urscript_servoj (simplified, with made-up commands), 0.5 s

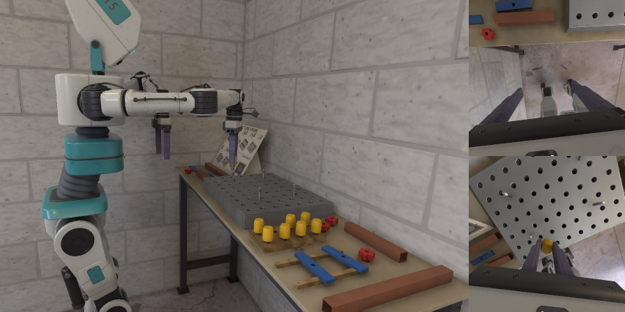R joints 93 27 -88 73 -88 94 -94, 555 -160 168, -1 0 -100, -64 -77 1, 29. L joints 112 32 -107 126 102 -76 89, 329 100 159, 0 0 -100, 0 -100 0, 128. Torso joints 389. Base. Camera -25 -1230 424, 47 86 -19, 88 -47 3
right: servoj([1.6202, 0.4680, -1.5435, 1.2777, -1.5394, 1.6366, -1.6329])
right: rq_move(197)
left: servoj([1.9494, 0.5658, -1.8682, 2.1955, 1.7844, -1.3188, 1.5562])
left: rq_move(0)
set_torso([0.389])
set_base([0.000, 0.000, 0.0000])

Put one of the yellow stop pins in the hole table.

right: servoj([1.5806, 0.1353, -1.5582, 0.9994, -1.5681, 1.5873, -1.5810])
right: rq_move(217)
